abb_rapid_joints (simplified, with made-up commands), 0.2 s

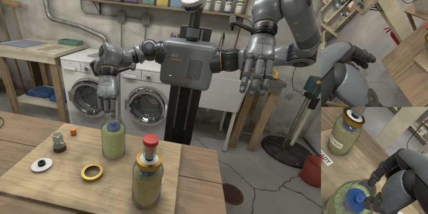R joints 34 60 -22 124 57 -81 33, 566 -195 209, 0 1 -100, 94 34 0, 8, tips 17 29 124, 25 64 125, 6 44 74, -13 40 66. L joints 87 87 -51 99 -91 85 -145, 545 226 403, 0 0 -100, -100 0 0, 96, tips 17 13 122, 29 -106 123, 6 -107 125, -18 -107 121. Torso joints 613. Base. Camera 1100 114 563, -86 -20 -46, -28 96 9
T_ROB_R: MoveAbsJ [33.9,60.4,-22.0,124.3,57.5,-81.4,33.1], v10, fine, tool0;
T_ROB_R: g_MoveTo 8.3;
T_ROB_R: Set_thumb [16.8,28.8,123.8];
T_ROB_R: Set_index [25.0,63.6,125.0];
T_ROB_R: Set_middle [5.6,43.6,74.5];
T_ROB_R: Set_ring [-13.1,40.1,66.3];
T_ROB_L: MoveAbsJ [86.8,86.6,-51.5,99.2,-91.1,85.1,-144.8], v10, fine, tool0;
T_ROB_L: g_MoveTo 96.0;
T_ROB_L: Set_thumb [16.9,12.6,122.0];
T_ROB_L: Set_index [29.1,-106.0,123.5];
T_ROB_L: Set_middle [5.6,-106.9,124.6];
T_ROB_L: Set_ring [-18.0,-107.0,121.0];
Set_torso [612.9];
Set_base [0.0,0.0,0.0];

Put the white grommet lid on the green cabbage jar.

T_ROB_R: MoveAbsJ [34.7,60.9,-20.7,121.7,59.9,-80.9,29.8], v60, fine, tool0;
T_ROB_R: g_MoveTo 16.6;
T_ROB_R: Set_thumb [16.8,20.8,123.8];
T_ROB_R: Set_index [26.0,71.6,125.0];
T_ROB_R: Set_middle [5.6,43.6,74.3];
T_ROB_R: Set_ring [-13.1,40.1,66.2];
T_ROB_L: MoveAbsJ [86.8,86.5,-51.5,99.2,-91.2,85.1,-144.8], v10, fine, tool0;
Set_base [-0.2,0.0,0.0];
